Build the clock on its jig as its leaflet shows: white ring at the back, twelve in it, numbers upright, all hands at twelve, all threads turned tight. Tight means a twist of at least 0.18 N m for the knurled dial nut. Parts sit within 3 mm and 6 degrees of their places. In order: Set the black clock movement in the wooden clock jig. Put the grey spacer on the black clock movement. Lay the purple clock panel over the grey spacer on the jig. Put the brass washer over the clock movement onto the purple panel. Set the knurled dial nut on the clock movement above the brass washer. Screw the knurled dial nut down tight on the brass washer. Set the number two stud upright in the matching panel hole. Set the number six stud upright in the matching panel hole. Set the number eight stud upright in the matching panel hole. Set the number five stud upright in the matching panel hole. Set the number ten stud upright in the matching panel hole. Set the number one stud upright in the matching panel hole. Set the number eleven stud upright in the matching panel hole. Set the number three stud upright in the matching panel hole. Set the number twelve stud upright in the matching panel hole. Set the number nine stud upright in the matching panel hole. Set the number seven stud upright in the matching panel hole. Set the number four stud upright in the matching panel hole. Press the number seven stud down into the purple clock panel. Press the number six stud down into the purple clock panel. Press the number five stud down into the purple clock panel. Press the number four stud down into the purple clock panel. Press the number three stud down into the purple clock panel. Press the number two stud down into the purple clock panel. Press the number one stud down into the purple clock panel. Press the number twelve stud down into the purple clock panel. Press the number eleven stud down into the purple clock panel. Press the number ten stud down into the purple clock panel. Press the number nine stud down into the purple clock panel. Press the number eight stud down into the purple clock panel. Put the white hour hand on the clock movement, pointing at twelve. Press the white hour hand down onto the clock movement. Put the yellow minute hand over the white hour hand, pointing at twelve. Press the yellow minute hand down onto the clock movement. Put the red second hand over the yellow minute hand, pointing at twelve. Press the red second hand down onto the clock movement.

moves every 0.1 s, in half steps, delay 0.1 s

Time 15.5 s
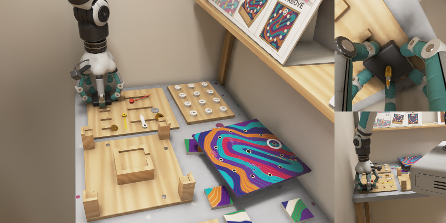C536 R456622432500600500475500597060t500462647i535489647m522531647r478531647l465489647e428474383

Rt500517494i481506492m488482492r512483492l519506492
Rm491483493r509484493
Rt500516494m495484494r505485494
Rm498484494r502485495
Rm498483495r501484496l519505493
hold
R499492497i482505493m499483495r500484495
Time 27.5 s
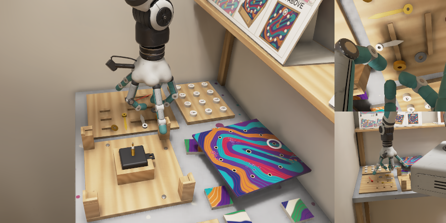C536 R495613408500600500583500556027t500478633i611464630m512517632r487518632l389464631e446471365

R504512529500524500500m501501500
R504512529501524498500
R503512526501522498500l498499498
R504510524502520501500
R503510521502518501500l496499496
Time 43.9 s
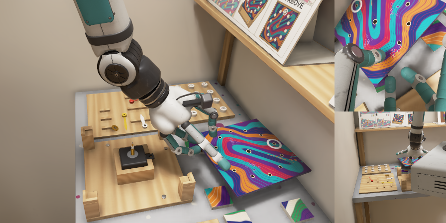C536 R525607368567574506426567494034t500475647i610464632m514520647r485520647l387464629e450465349

R515532500501500487500
R518526499502500486500
R522518501500498485500
R522510501500500485500
R522504501502500486500
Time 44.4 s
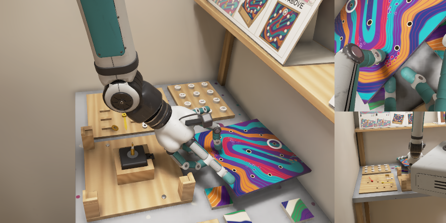C536 R530616369574567507434575494034t500475647i610464632m514520647r485520647l387464629e459476353

R523500502502500486500
R522498499502500486500
R520498500501500487500
hold
R501498498
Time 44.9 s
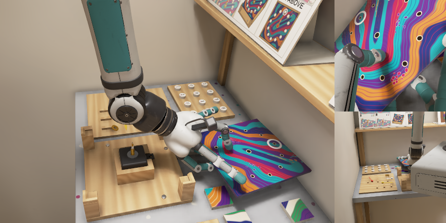C536 R536616370582557508443582495034t500475647i610464632m514520647r485520647l387464629e463482354

R499498497501500498500
hold
hold
Rt500502500i503499497m499498500r501498500
Rt500505500m497496500r503495500
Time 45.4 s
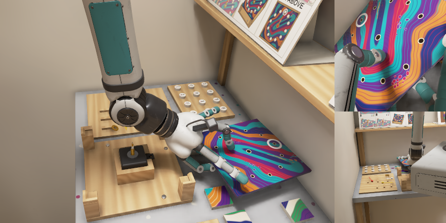C536 R537616370583556508444583495034t500475647i610464632m514520647r485520647l387464629e463482354

Rt500505500m497496500
Rt500505500i502499498m497495500r504495500
Rt500505500m497495500r504495500
Rt500505500m497495500r504495500
Rt500505500m496495500r501499499
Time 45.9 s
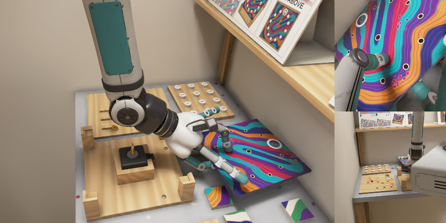C536 R537616370583556508444583495018t500483647i611464631m510514647r490514648l387464629e463482354

Rt500505500m496495500r500500499
Rt500500499m496495499
Rt500501499m498498499r500499500
Rt500512493i500500499m494491494r506491495l503501502
Rt500522487i497501502m490485488r511484489l506502505
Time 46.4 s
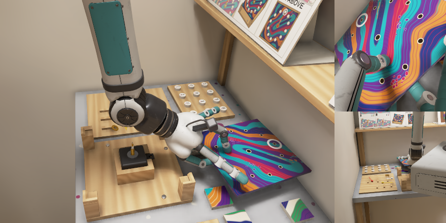C536 R537616370583556508445583495011t500486646i611464631m506509647r491513647l387464629e463483354

Rt500527481i495502504m487480483r514480484l506502505
R496498498i495502504r512483486l506502505
Rt500524482i497501503l506502505
Ri498500501l506502505
Ri499500500m487480483l506502504
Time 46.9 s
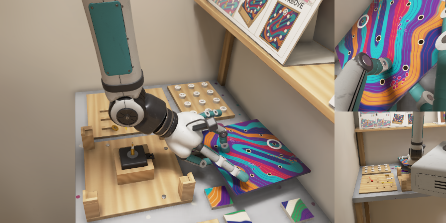C536 R537616370583555508445584495004t500490645i601467639m505508646r494509645l396467637e463483354

R496500498499500502500t500523483i498501501l507502504
R496494498501500498500i495502503m488480483l507502504
R496488498501500494500i494502504l507502504
R498482499501500489500l507502504
R498480499502500486500
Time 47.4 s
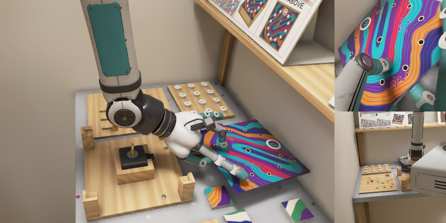C536 R537615369585552508449586495004t500491644i595469643m505508646r494509645l406470643e463483354

R496476498502500481500
R496474498501500478500
R496472498502500477500
R496472498502500477500
R496468498502500481500r511486489l501500500
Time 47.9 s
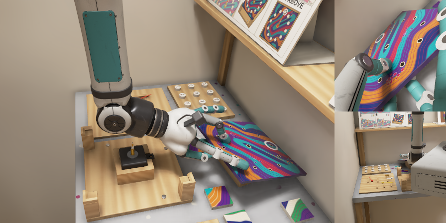C536 R537608369593535509465594497002t500491644i594470644m505506644r494507643l410471645e464485356

R496460498502500486500
R498452499m488484486r511485488
R498448499500500496500
R496446498
R496448498
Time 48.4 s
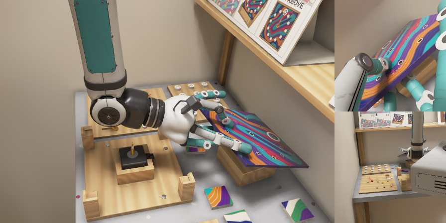C536 R537597369596527509473596497002t500490645i594470644m506505644r495507643l411471645e461481356

R498450499502500496500
R498454499
R496464498
R498476499
R499488497m487485487
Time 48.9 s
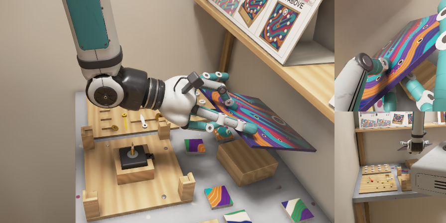C536 R536586369596526509474597498001t500490645i594470644m506505644r495507643l411471645e455471353

hold
hold
R498498499
hold
B497502500
Rt501524481 B492507500
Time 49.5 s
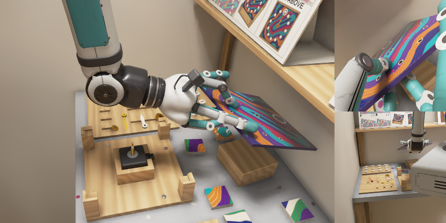C536 R536585369596526509474597498001t500490645i594470644m506505644r495507643l411471645e454470352

B487512500
R493494497 B481517500
B476522500
B471527500
B467530500
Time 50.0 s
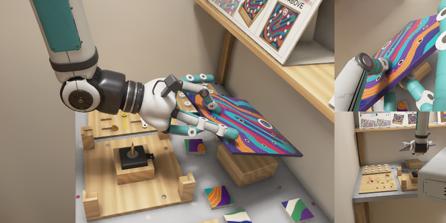C536 R525585363596526509474597498001t500490645i594470644m506505644r495507643l411471645e444470347

Rt501524481m487486487 B463533500
B460537500
B457540500
B455542500
B453543500
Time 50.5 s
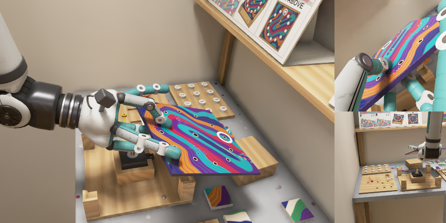C536 R499585351596526509474597498001t500490645i594470644m505506644r495507643l411471645e420470335

B451544500
B451545500
B451545500
B452544500
Rt501524481m487487488 B454542500
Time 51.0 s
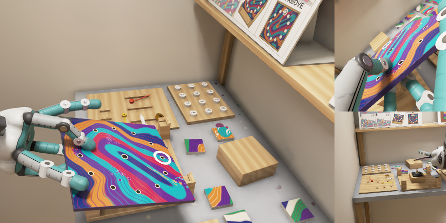C536 R468585335596526509474597498001t500490645i594470644m505506644r495507643l411471645e389470319

B456540500
B458538500
B461535500
B465532500
B470528500
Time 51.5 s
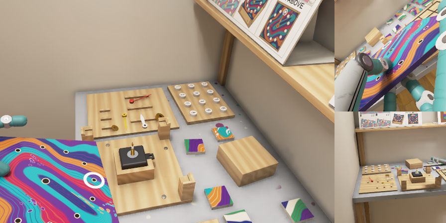C536 R440585320596526509474597498001t500490645i594470644m505506644r495507643l411471645e361470305

B474523500
B479519500
B484514500
B490509500
Rt501525481 B496504500
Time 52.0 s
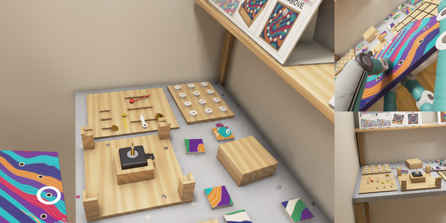C536 R426585313596526509474597498001t500490645i594470644m505506644r495507643l411471645e345470296

hold
hold
hold
hold
Rt501525480m487488489
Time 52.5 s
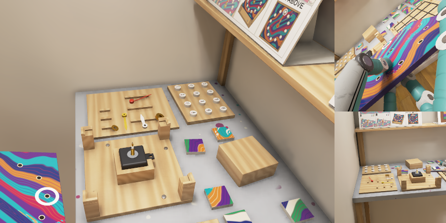C536 R426585313596526509474597498001t500490645i594470644m505506644r495507643l411471645e344470296

hold
hold
R502500505
R508502517500502496500
R517504534501506494500
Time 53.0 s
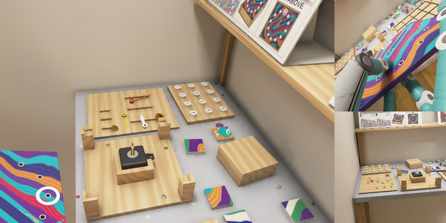C536 R426585314596526509475597498002t500490645i594470644m505506644r494507643l411471645e344470296

R527508550502508492500
R534512564501508489500
R537516572500508487500
R540514576500508485500
R542514577501510487500
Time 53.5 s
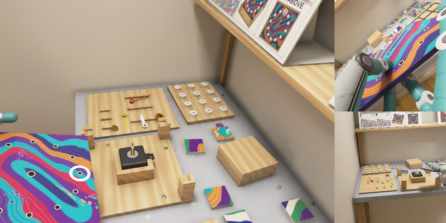C536 R435589330599517502483599500002t500490645i594470644m505506644r494507644l411471645e346481308

R542514577501510487500
R540514576502508486500
R542516575502506486500
R547514570501506487500
R549514560501504489500
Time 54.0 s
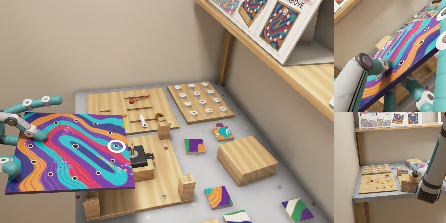C536 R448593351600505494495600502002t500490645i594470644m505506644r494507644l411471645e347499320

R553514547500504491500
R556512535501502494500t501525480m487488489
R558510527501500494500t501525480
R558510518t501525480
R554510512t501525480
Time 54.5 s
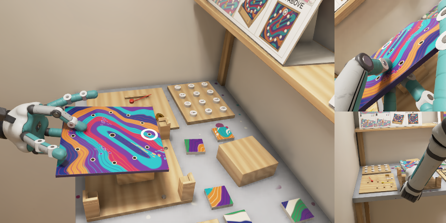C536 R463598362600499491502600503002t500490645i594470644m505506644r494507644l411471645e350519324

R540506508501498498500t501525480
R525502503t501525480
R511498501t501525480i501500499
Rt501525480
Rt501525480i500500499
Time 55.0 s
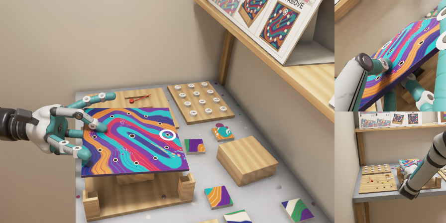C536 R471599364600498492502600503002t500490645i594470644m505506644r494507644l411471645e352530322

Rt501525480i498501501
Rt501525480i496501502
R499502497501498498500t501525480i496501502
R498508499500496496500t501525480
R498514499499494493500t501525480
R498518499501494494500t501525480
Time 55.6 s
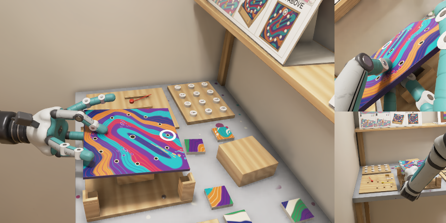C536 R471601364600497494503600503002t500490645i590471645m505506644r494507644l411471645e352531322

R498516499500496496500t501525480
R496514498500498496500t501525480m487489490
R498512499t501525480
R498512499t501525480
R496512498t501525480m487488489r511485487
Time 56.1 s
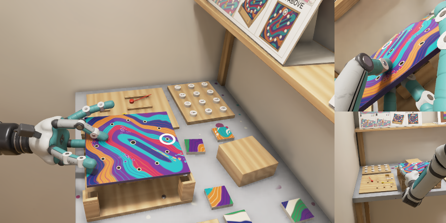C536 R471606364600494496506600503002t500491645i590471645m505507645r494507644l411471645e352538321

R496512498t501525480
R496512498t501525480
R498506499t501525480
R498504499t501525480
Rt501525480
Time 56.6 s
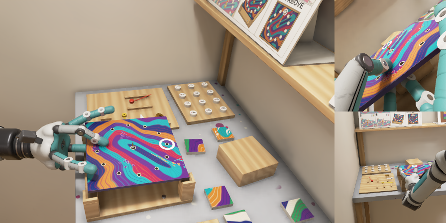C536 R471610364600494496506600503002t500491645i590471645m505507645r494507644l411471645e351542320

Rt501524480
Rt501524480
Rt501525480
Rt501524480
R496494498t501524481
Rt501524481
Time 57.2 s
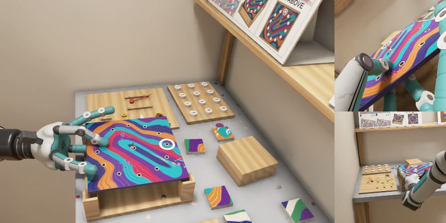C536 R471610364600494496506600503002t500491644i590471645m505507645r494507644l411471645e351543320

Rt501524481
Rt501524481
Rt501524481
Rt501524481
R496498498t501524481
R496502498498500499500t501524481
R496506498497498501500t501524481
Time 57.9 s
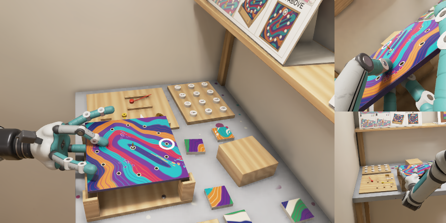C536 R471610364600494496506600503002t500491644i590471645m505507645r494507644l411471645e351542320

R498508499497498501500t501524481
R499506497498500504500t501524481
R496506498499500506500t501524481
R498502499501500507500t501524481
R498502499503500508500t501524481
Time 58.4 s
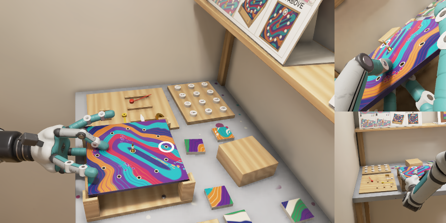C536 R471612364600497497503600501002t500491644i590471645m505507645r494507644l411471645e351542320

R496502498t501524481
R496500498501500503500t501524481r512484486
Rt501523481
Rt501523481
Rt501523481r512484485
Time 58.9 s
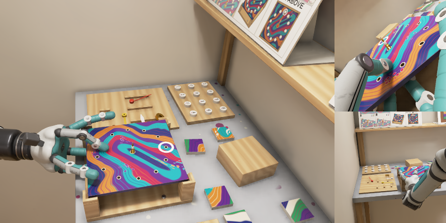C536 R471613364600501497499600502002t500491644i590471645m505507645r494507644l411471645e352541320

Rt501512492m493493495r507491493
Rt500500501m500499500r500499500
Rt500499500m500501500r500501500
Rm500501499
Rt500500498m500501499r500500499
Rt500500499r500500499
Rt500497500m502503500r498502500
Rt500496500r499502500
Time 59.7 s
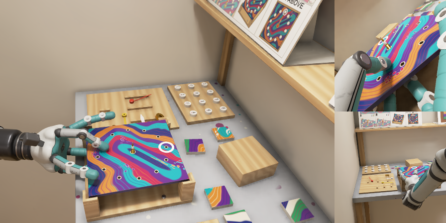C536 R471614364600501497499600502008t500488645i590471645m507509645r492510644l411471645e352541320

Rt500497500i502500499l498500499
Rt500497501i512496493m502504501r499502501l488496494
Ri513496492m502503501r499503502l487496492
Rt500498501i512496492m502503501r499502501l488496492
R499498497m502503501
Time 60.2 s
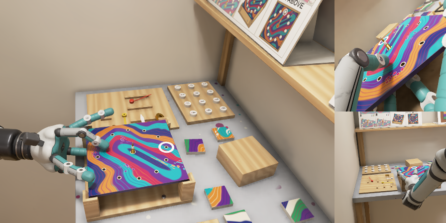C536 R471613364600501497499600502016t500483645i600468639m509513646r490513646l400468639e352541320

hold
R495498497
R486500498m502503500
R473500501
R460498501
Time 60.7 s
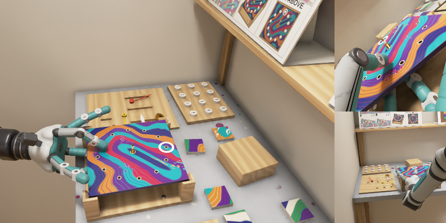C536 R469614364600502497498600502019t500483646i604466636m511515646r490513645l395466636e352539321

R451496501500500500500m499500500
R448494502i501500500m499499500r500501500l499500500
R453486502500500504500i504498497r499502501l496499497
R460472501500500509500t500499501i506498496l495498496
R468454503500502513500i505498495l495498495
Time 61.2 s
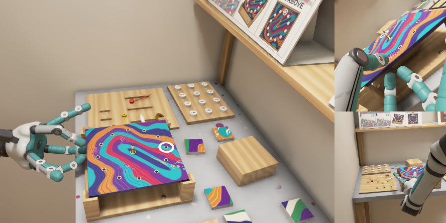C536 R457612365600504497496600502020t500483646i607465634m511515646r490514646l393465634e349530325

R478444501501502518500i504499496l496498496
R486448498501500516500t500499500
R492464498501500512500l498500499
R496482500501500507500i501500499l499500499
hold
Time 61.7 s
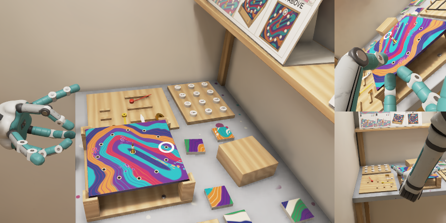C536 R452601365599516497484599503021t500481647i612464629m511515646r489515646l387463629e346510325

hold
R497498496
Rl498499498
Rl498499498
Rt500503500i496501504m501500501r500501501l501501501
Rt500512499i478508517m499498501r500502504l514507511
